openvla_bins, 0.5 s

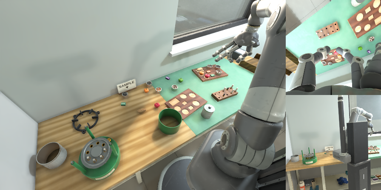R 588 -227 823, 3 70 71, -100 -4 8, 17, tips 0 -22 176, 30 124 157, 0 19 178, -30 124 157. Camera 767, -4 -69 -72

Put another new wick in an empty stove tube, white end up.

157 192 194 128 126 126 28 128 128 128 128 128 128 128 128 128 128 128 128
